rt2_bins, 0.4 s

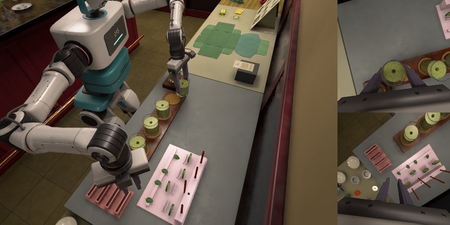R 397 -572 187, 0 0 -100, 85 53 0, 28. L 454 -4 104, 17 -6 -98, -34 -94 0, 72. Camera 563 -727 760, -16 62 -77, 97 22 -3

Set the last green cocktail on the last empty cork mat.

0 128 128 128 128 128 128 199 95 110 119 128 128 128 127
